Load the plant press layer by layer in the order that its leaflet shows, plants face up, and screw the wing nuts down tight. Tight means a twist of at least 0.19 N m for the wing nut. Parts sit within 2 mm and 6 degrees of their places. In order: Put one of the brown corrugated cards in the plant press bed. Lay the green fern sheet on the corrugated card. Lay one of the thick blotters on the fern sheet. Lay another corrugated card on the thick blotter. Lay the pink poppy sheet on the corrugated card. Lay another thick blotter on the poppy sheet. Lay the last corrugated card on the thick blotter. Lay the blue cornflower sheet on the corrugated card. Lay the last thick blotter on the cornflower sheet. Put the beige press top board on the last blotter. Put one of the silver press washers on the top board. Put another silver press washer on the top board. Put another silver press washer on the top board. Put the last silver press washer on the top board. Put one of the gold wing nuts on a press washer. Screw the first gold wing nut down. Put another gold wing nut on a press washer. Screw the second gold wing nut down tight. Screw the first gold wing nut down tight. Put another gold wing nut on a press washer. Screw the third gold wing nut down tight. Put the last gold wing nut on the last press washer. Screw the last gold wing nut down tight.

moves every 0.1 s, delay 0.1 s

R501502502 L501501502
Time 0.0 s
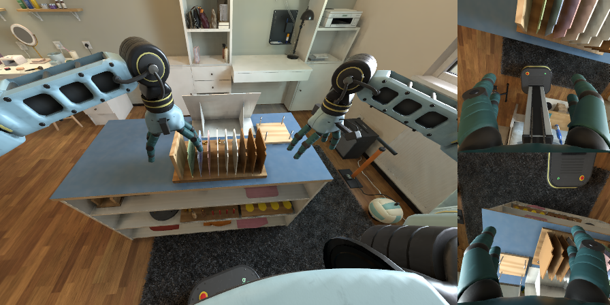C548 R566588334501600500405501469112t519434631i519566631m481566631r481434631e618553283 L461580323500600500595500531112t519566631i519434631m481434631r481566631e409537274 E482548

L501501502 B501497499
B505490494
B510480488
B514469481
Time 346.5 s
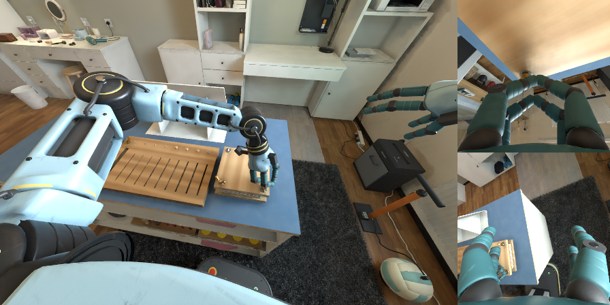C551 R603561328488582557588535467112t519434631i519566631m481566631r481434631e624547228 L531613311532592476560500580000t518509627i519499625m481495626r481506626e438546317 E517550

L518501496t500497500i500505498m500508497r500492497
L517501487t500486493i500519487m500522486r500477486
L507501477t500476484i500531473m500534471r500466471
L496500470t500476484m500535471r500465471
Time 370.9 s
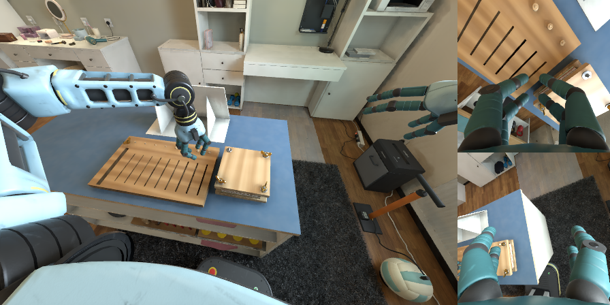C551 R603561328488582557588535467112t519434631i519566631m481566631r481434631e624547228 L461602338501600500568499573016t519516631i519484631m481485631r481516631e396538296 E517550

L424506534500448502500
L424506534500448501500
L424506534500449501500
L424507534500449501500
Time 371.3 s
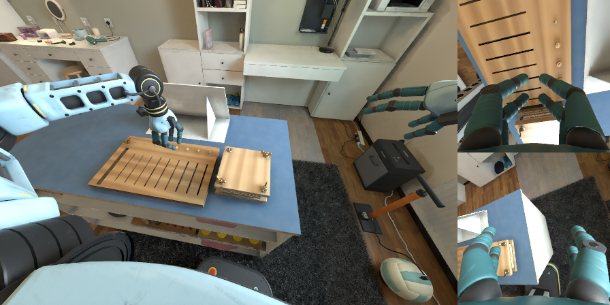C551 R603561328488582557588535467112t519434631i519566631m481566631r481434631e624547228 L440603347501600500525500597016t519516631i519484631m481485631r481516631e389545289 E517550

L425510534500448502500
L425515532500448502500
L426520531500448502500
L427525530500448501500
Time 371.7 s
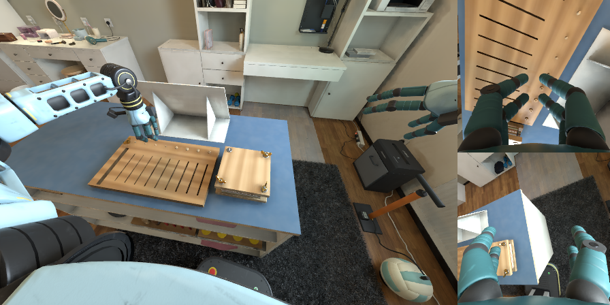C551 R603561328488582557588535467112t519434631i519566631m481566631r481434631e624547228 L416606358501600500468501595016t519516631i519484631m481485631r481516631e387548287 E517550

L428528529500448501500
L429530528501449502500
L431530527501451502500
L441526523501457502500
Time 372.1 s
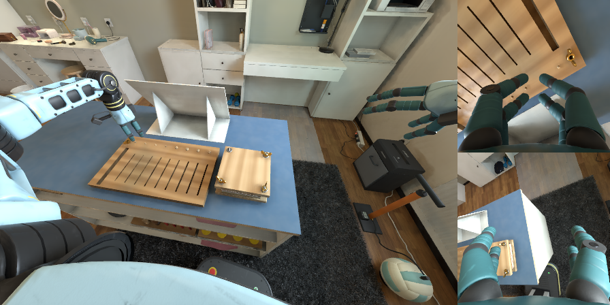C551 R603561328488582557588535467112t519434631i519566631m481566631r481434631e624547228 L394614368501600499422502563016t519516631i519484631m481484631r481516631e392549293 E517550

L454520518501467502500
L471513511501478502500
hold
L494503502
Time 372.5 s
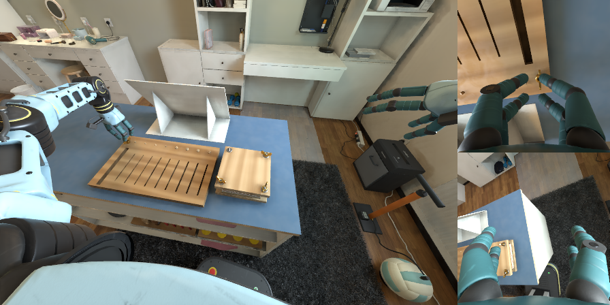C551 R603561328488582557588535467112t519434631i519566631m481566631r481434631e624547228 L379621373501600499405501530016t519516631i519484631m481484631r481516631e399553301 E517550

hold
hold
hold
hold
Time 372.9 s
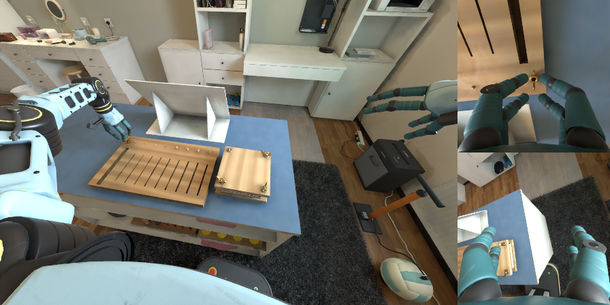C551 R603561328488582557588535467112t519434631i519566631m481566631r481434631e624547228 L379621374500600500404500529016t519516631i519484631m481484631r481516631e399553301 E517550

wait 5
L500501499
hold
L501501499
L501501498
hold
hold
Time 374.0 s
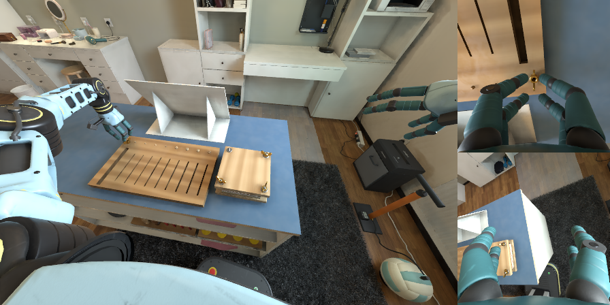C551 R603561328488582557588535467112t519434631i519566631m481566631r481434631e624547228 L379621374500600500404500530016t519516631i519484631m481484631r481516631e399553301 E517550

hold
L500503499
L500506499
L500513499
L501518498
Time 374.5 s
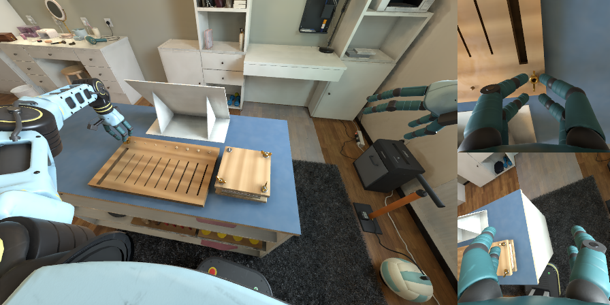C551 R603561328488582557588535467112t519434631i519566631m481566631r481434631e624547228 L379622374500600500404500529016t519516631i519484631m481484631r481516631e399554301 E517550

L501519498
L500516498t500495500i500505500m500505500r500495500
L500510499
L500505499t500495500i500505500m500505500
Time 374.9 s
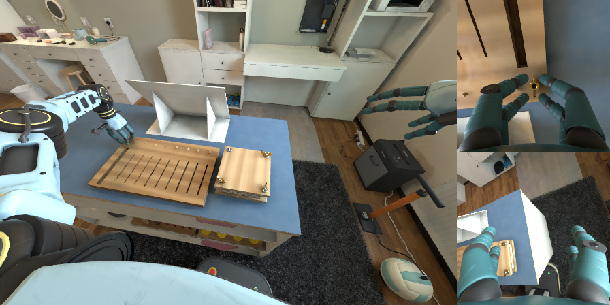C551 R603561328488582557588535467112t519434631i519566631m481566631r481434631e624547228 L379628373500600500404500529011t519513631i519486631m481486631r481514631e400557302 E517550

Lt500495500i500505500m500505500r500495500
Lt500495500i500505500m500505500r500495500
Lt500495500i500505500m500505500r500495500
Lt500495498i500508497m500508497r500492497
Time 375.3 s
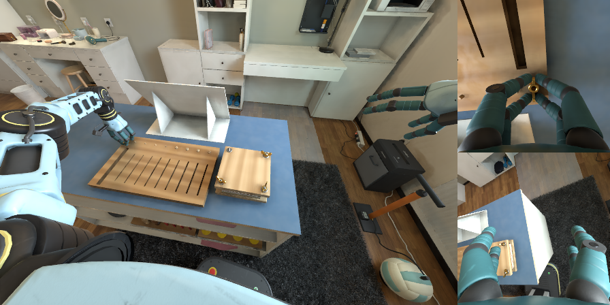C551 R603561328488582557588535467112t519434631i519566631m481566631r481434631e624547228 L379629373500600500404500529002t519508632i519491631m481491632r481509631e400557302 E517550

Lt500483490i500526484m500525484r500475485
Lt500473481i500539469m500538469r500462470
Lt500471479i500541463m500541464r500459464
Lt500472480
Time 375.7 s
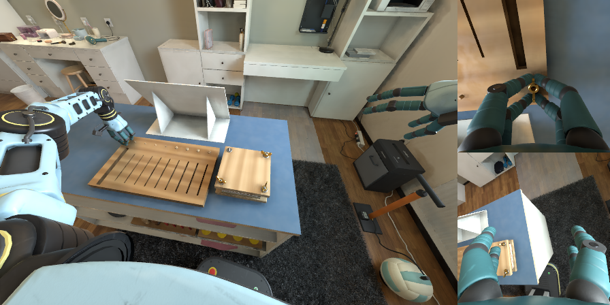C551 R603561328488582557588535467112t519434631i519566631m481566631r481434631e624547228 L379629373500600500404500529000t519506630i519493631m481494631r481507630e400557302 E517550

Lr500460465
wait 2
L500497499
L501493499
L501485499
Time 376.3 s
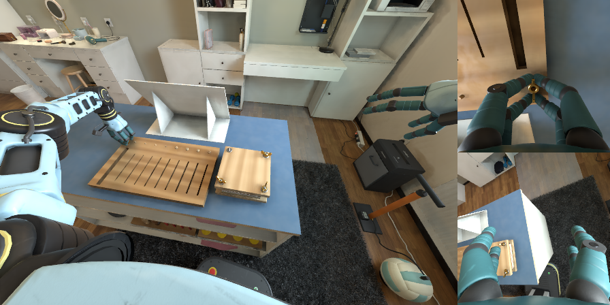C551 R603561328488582557588535467112t519434631i519566631m481566631r481434631e624547228 L379628373500600500404500529000t519506630i519493631m481494631r481507630e400556302 E517550

L503478499
L511472497501499500500
L523469495500498500500
L542467492500497499500
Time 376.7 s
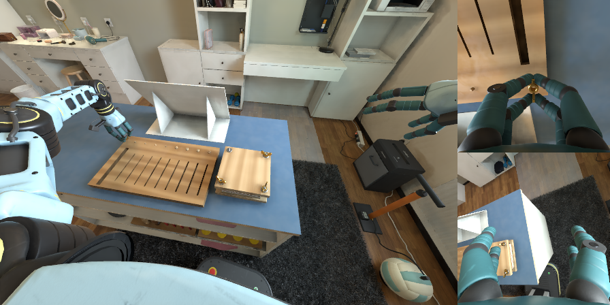C551 R603561328488582557588535467112t519434631i519566631m481566631r481434631e625547228 L383619373499600500404499528000t519506630i519493631m481494631r481507630e397552299 E517550

L557467490500496499500
L568470489500496499500
L574474488500496500500
L577480488
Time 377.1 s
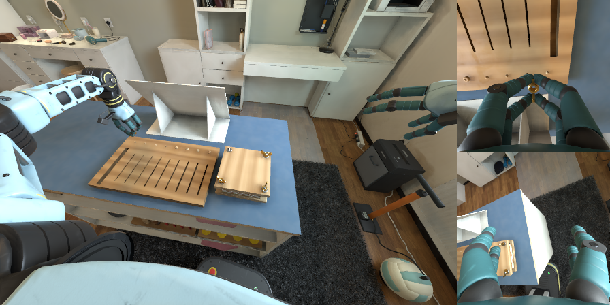C551 R603561328488582557588535467112t519434631i519566631m481566631r481434631e624547228 L401610371500600501403499525000t519506630i519493631m481494631r481507630e393548294 E517550

L580486488500498499500
L581490488499498499500
L582492488
L582493488e525485520
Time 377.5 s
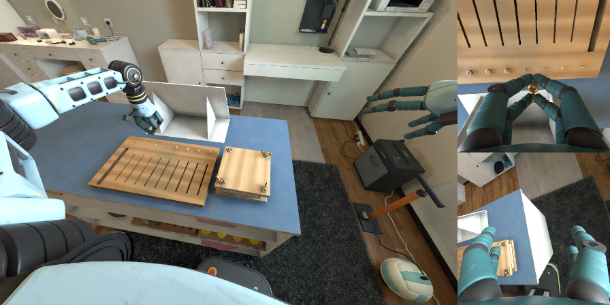C551 R603561328488582557588535467112t519434631i519566631m481566631r481434631e624547228 L429606367499600501402499522000t519506630i519493631m481494631r481507630e396545297 E517550

L582494488499499499500
L582494489500499499500
L582494488500498499500
L582495489t500473481
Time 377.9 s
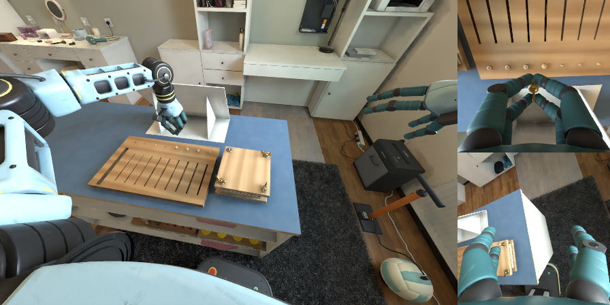C551 R603561328488582557588535467112t519434631i519566631m481566631r481434631e624547228 L455603364499600501402499520000t519506630i519493631m481494631r481507630e405541304 E517550

L582496488
L581501489
L580506489500499498500
L576514489e556498518
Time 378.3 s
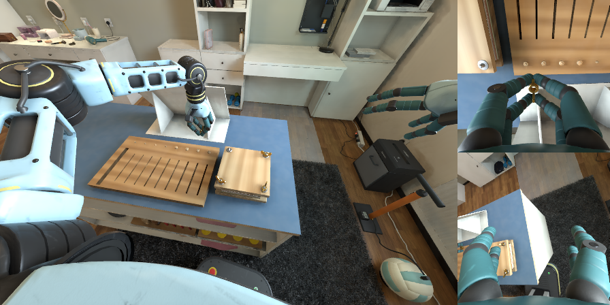C551 R603561328488582557588535467112t519434631i519566631m481566631r481434631e624547228 L478603362499600501402499520000t519506630i519493631m481494631r481507630e420539312 E517550

L570519490e555503515
L556519491500500499500
L540516493
L523510496
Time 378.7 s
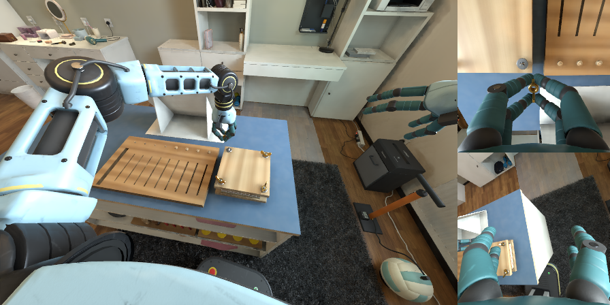C551 R603561328488582557588535467112t519434631i519566631m481566631r481434631e624547228 L498609359499600500402499519000t519506630i519493631m481494631r481507630e435540316 E517550

hold
hold
hold
hold
hold
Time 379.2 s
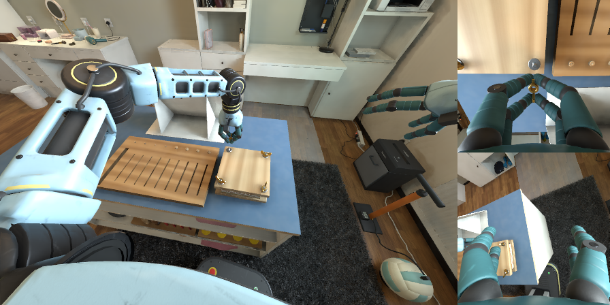C551 R603561328488582557588535467112t519434631i519566631m481566631r481434631e624547228 L500609359500600501402500519000t519506630i519493631m481494631r481507630e437541316 E517550

hold
hold
hold
L498501499
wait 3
L498501496t499474482i500541463m500540464
L497503492
L495504485
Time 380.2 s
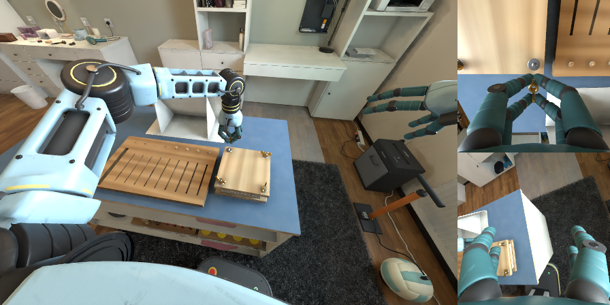C551 R603561328488582557588535467112t519434631i519566631m481566631r481434631e624547228 L500610358500600501402500519000t518506630i519493631m481494630r481507630e436541316 E517550

L494506481
L494507481
L495507484
L496506489
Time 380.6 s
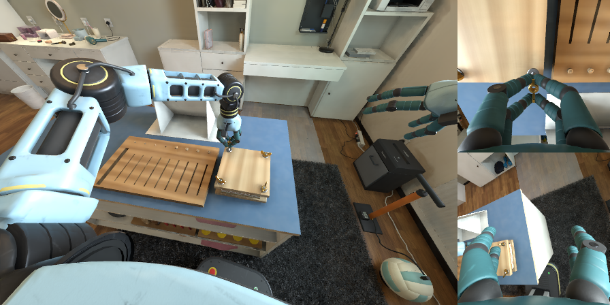C551 R603561328488582557588535467112t519434631i519566631m481566631r481434631e624547228 L498611353500600501402500519000t518506630i519493631m481494630r481507630e433540315 E517550

L498505494499501500500
L498505496499508500500
L499505496499515500500
L500504497500521500500
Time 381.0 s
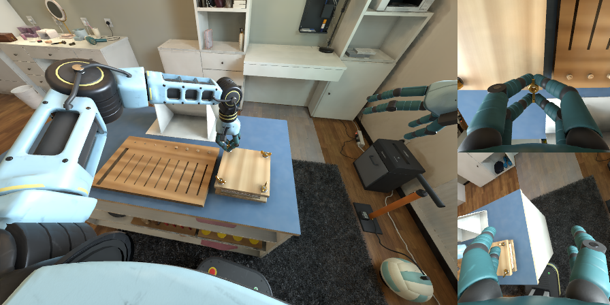C551 R603561328488582557588535467112t519434631i519566631m481566631r481434631e624547228 L498613351500600500403500526000t518506630i519493631m481494630r481507630e432541315 E517550

L501503499500524500500
L501502502500525500500
L500502503500525500500
L498502503500525500500
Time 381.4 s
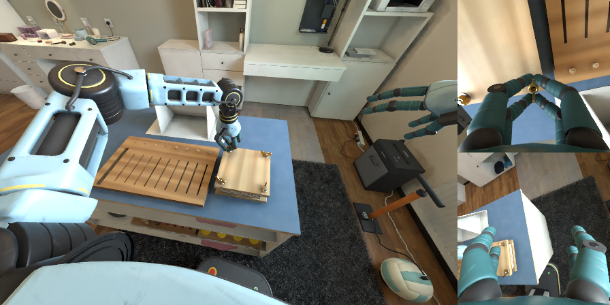C551 R603561328488582557588535467112t519434631i519566631m481566631r481434631e624547228 L498613351500600500414500551000t518506630i519493630m481494630r481507630e432542316 E517550

L496502502500525500500
L495501500500525500500
L495501497501525500500
L496501496501525500500
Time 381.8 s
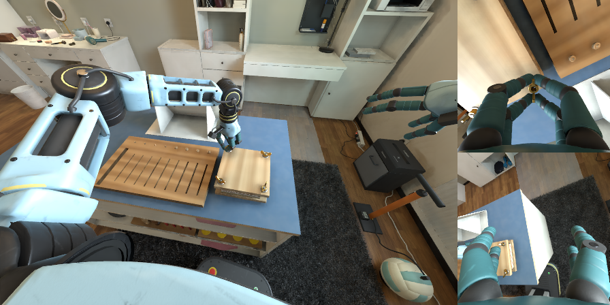C551 R603561328488582557588535467112t519434631i519566631m481566631r481434631e624547228 L498614352500600500429500570000t518506630i519493630m481494630r481507630e431543316 E517550

L497501496500524500500
L498501497500523500500
L499502499500521500500
L499503500500517500500
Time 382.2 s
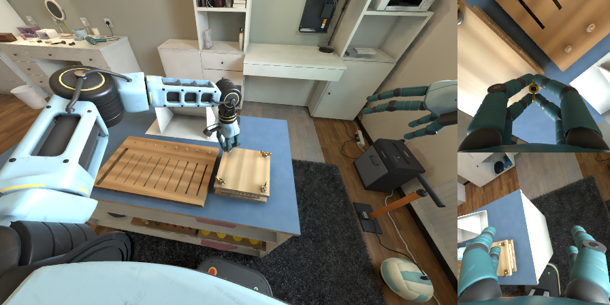C551 R603561328488582557588535467112t519434631i519566631m481566631r481434631e624547227 L498614351501600500453500588000t518506630i519493630m481494630r481507630e431543315 E517550

L499504500500513500500
hold
hold
hold
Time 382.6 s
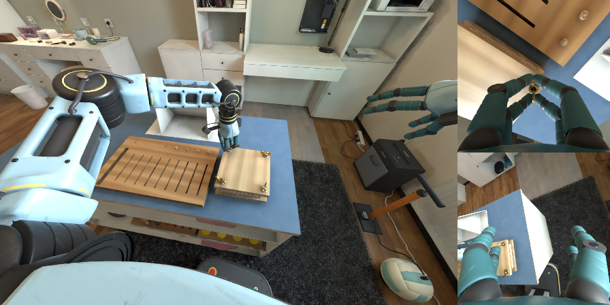C551 R603561328488582557588535467112t519434631i519566631m481566631r481434631e624547228 L498615351501600500463500593000t518506630i519493630m481494630r481507630e431544316 E517550

hold
L498502499
L498503499500502500500
L498504499500510500500
L498503499500522500500e502497500
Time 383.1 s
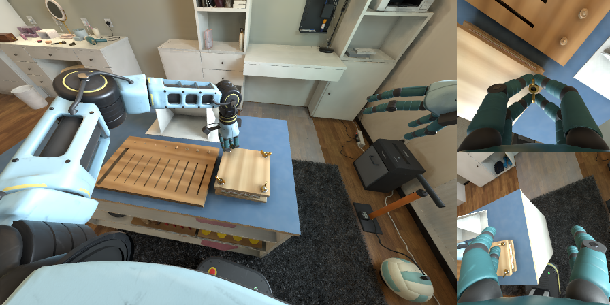C551 R603561328488582557588535467112t519434631i519566631m481566631r481434631e624547228 L498615351501600500465500594000t518506630i519493630m481494630r481507630e431545316 E517550

L498502500500538500500
L498502500500552500500t501474483
L498502500500560500500
L497502500500560500500t500480488i500534474m500533475r500467475
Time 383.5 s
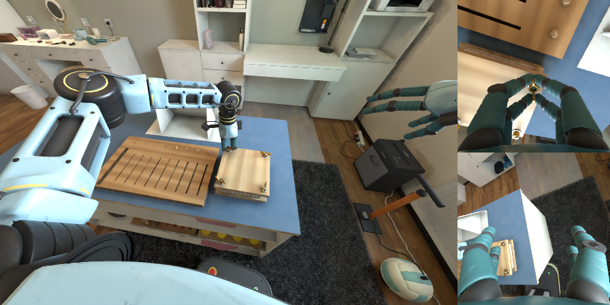C551 R603561328488582557588535467112t519434631i519566631m481566631r481434631e624547228 L498615351501600499505501600000t519506630i519493630m481494630r481507630e431545316 E517550

L497502500501544500500t500493497i500513494m500513494r500487494
Lt499501500i500499500m500499500r500501500
Lt500503500i500497500m500497500r500503500
Lt500504500i500495500m500495500r500504500
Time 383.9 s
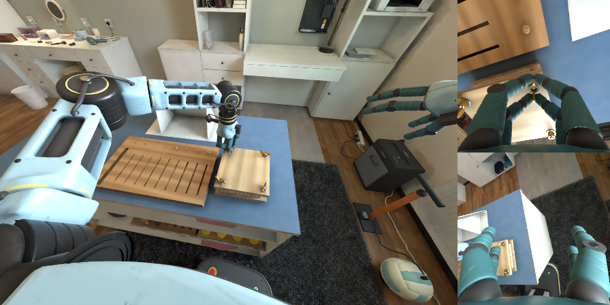C551 R603561328488582557588535467112t519434631i519566631m481566631r481434631e624547228 L497615352500600500549500587002t518509630i519491631m481492631r481510631e431546316 E517550

Lt500506500i500494500m500493500r500506500
hold
Lr500503500
L500499499i500499500
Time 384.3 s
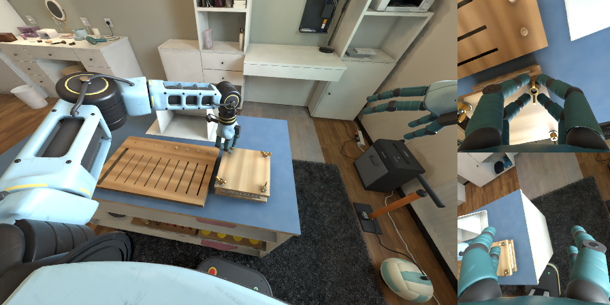C551 R603561328488582557588535467112t519434631i519566631m481566631r481434631e624547228 L497616352500600500550500587012t518514630i519486631m481486631r481515631e431546316 E517550

L500494499500499499500
L499489499500497498500t500496500i500505500m500505500r500495500
L499486497499489492500
L499486494498481485500i500505500
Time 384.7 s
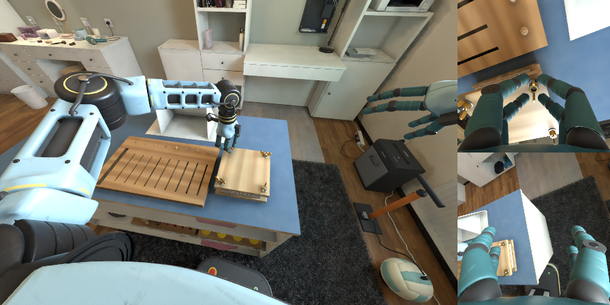C551 R603561328488582557588535467112t519434631i519566631m481566631r481434631e624547228 L497613351501600500548499588010t518513631i519487631m481487631r481513631e429545315 E517550

L500488491497472479500t500496500i500505500m500505500r500495500
L500491489495467475500i500505500m500505500r500495500
L500495489493468475500t500501500i500505500m500505500r500495500
L499499491492472477500t500499500i500501500m500501500r500499500
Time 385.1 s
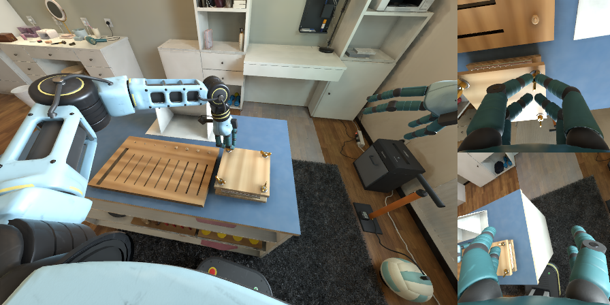C551 R603561328488582557588535467112t519434631i519566631m481566631r481434631e624547228 L498609349524597501519494598001t518510631i519493631m481492631r481508631e417547312 E517550

L499504493493481484500t500491496i500511494m500512494r500488494
L499508496495489491500t500479489i500525482m500527482r500473482
L496510501t500471481i500537468m500538467r500462467
L494509507t500477486i500531476m500533475r500467475
